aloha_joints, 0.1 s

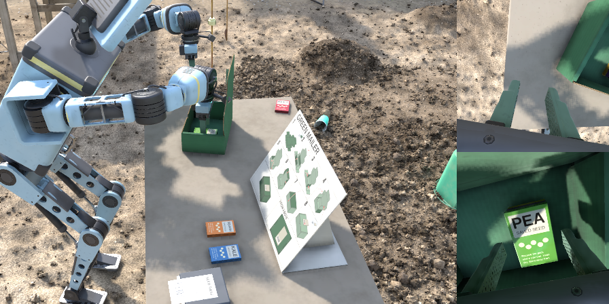R joints 131 2 -101 76 101 -82 72, 529 51 861, 1 0 -100, 1 -100 0, 72. L joints 118 69 -67 121 101 -96 64, 440 298 949, 8 -18 -98, 18 -97 19, 34. Torso joints 328. Base. Camera 817 -1610 1948, -10 81 -58, 99 13 1
[2.053, 1.202, -1.169, 2.112, 1.763, -1.668, 1.118, 0.31, 2.287, 0.029, -1.755, 1.322, 1.754, -1.434, 1.256, 0.66, 0.328, 0.000, 0.000, 0.000]

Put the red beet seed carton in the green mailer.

[2.038, 1.306, -1.133, 2.272, 1.820, -1.652, 1.177, 0.31, 2.345, 0.100, -1.700, 1.424, 1.788, -1.479, 1.304, 0.66, 0.328, 0.000, 0.000, 0.000]
